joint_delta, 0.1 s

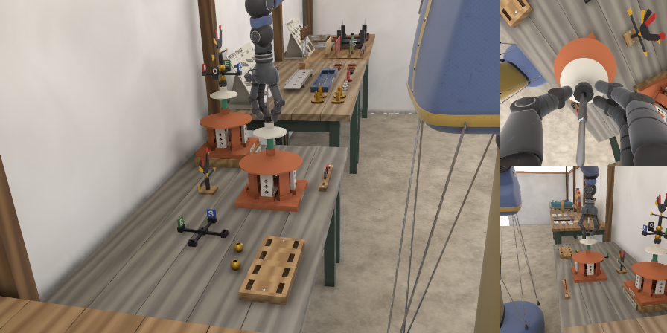R joints 111 55 -130 123 -66 -1 -165, 593 -353 308, -3 0 -100, 75 -66 -2, 37, tips 0 -31 177, 15 29 178, -15 28 178. Torso joints 843. Base. Camera 326 1248 784, 19 -91 -38, -98 -18 -6

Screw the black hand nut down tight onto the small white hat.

R501502500500501501452499t500500500i500500500m500499500 B500500500
